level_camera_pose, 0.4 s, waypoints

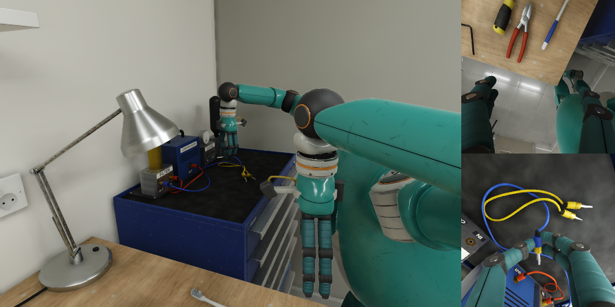R -20 332 1058, -4 100 -2, 56 1 -83, 7, tips 0 -13 145, 12 11 147, -12 12 146. L 126 305 406, 0 100 0, 13 0 99, 126, tips 0 75 145, 12 -74 147, -12 -74 147. Base. Camera 418, -1 30 95, 100 2 0
R495583515496600498556501417007t500500500i500500500m500500500 L531576352500600500513500599126t500500500i500500500m500500500 B500500500

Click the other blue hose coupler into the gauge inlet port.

R498586528496600501489501401000t500524487i500480491m500481491
